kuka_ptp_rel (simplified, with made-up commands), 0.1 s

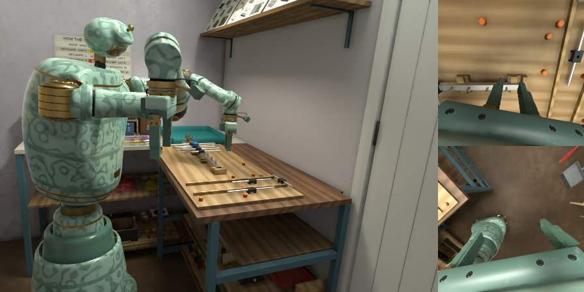R joints 98 -24 60 114 9 161 17, 412 -390 271, 0 0 -100, 0 -100 0, 110. L joints 120 39 -121 86 131 -86 76, 571 261 127, 0 0 -100, 18 -98 0, 28. Torso joints 249. Base. Camera 564 -1064 440, -2 97 -23, 100 4 6

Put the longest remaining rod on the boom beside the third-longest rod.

R: PTP_REL {A1 0.01, A2 -0.06, A3 -0.03, A4 0.05, A5 -0.03, A6 -0.02, A7 0.01}
L: PTP_REL {A1 0.01, A2 0.06, A3 0.00, A4 0.04, A5 -0.02, A6 0.01, A7 -0.02}
SET_base({forward 8.7, left -10.5, turn_left -2.39})
